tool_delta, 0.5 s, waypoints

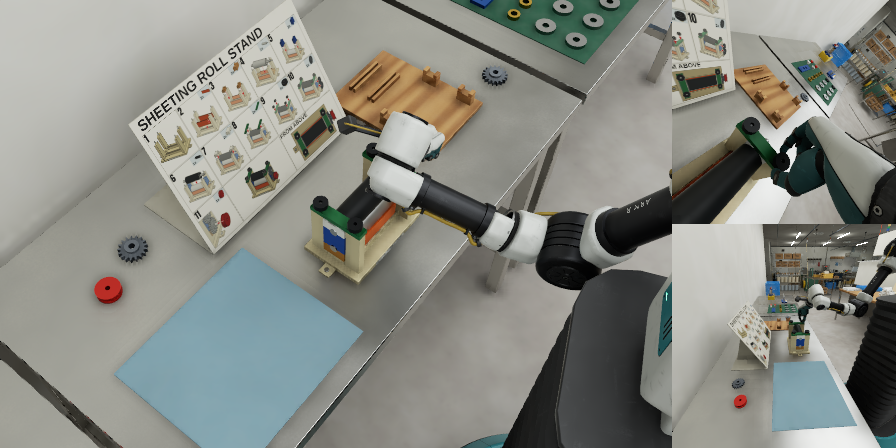R 124 1084 881, 0 100 0, 34 0 94, 14, tips 15 27 124, 16 67 125, 6 45 63, -10 43 56, -22 42 51. Base. Camera 1233, 0 82 57, 100 0 0

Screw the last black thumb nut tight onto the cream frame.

R498501499500500371501t500501500i500499500m500500500r500500500l500500500 B500500500
